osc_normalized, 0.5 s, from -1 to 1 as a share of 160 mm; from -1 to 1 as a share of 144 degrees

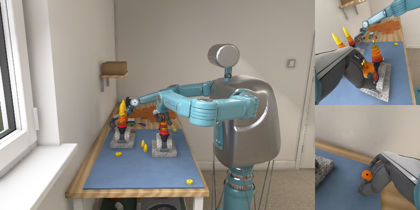R 742 -311 20, 6 42 -91, 99 -16 0, 27, tips 17 18 106, 17 76 108, 6 43 74. L 441 44 176, -33 -28 -90, -66 75 1, 21, tips 16 -21 106, 17 -71 108, 6 -44 66. Base. Camera 514 1286 573, -3 -97 -23, -100 2 1

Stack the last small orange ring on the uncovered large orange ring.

[0.000, 0.003, -0.079, 0.000, 0.000, 0.000, 0.43, 0.000, 0.000, 0.000, 0.000, 0.000, 0.000, 0.000, 0.000, 0.000, 0.000, 0.002, -0.094, 0.000, 0.000, 0.000, 0.61, 0.000, 0.000, 0.000, 0.000, 0.000, 0.000, 0.000, 0.000, 0.000, 0.000, 0.000, 0.000]
